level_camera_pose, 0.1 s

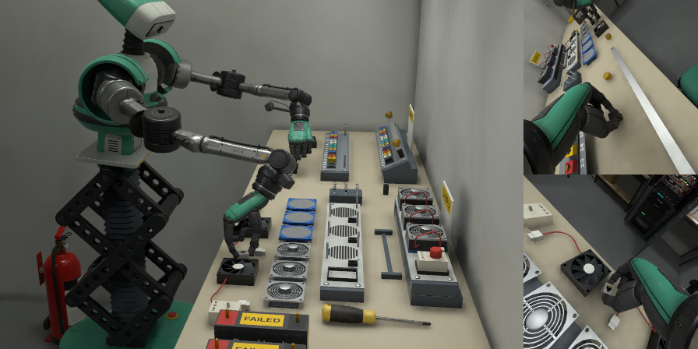R -45 618 1337, 4 99 -14, -97 1 -23, 8, tips 15 31 124, 15 64 125, 6 44 73, -10 40 65, -21 39 58. L 103 615 2005, 1 100 0, 7 0 100, 5, tips 16 -32 124, 15 -60 125, 6 -44 69, -10 -40 61, -21 -40 55. Base. Camera 1509, 0 31 95, 100 1 0
R489654584504599486403501477008t500500500i500500500m500500500r500500500l500500500 L526654751501600500507500600005t500500500i500500500m500500500r500500500l500500500 B500500500

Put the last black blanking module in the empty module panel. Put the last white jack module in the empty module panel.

R489654584504599486403501477000t502519493i503481493m500500497r500500497l501500498 L526654751501600500507500600000t502481493i503519493m500500498r500500498l500500499
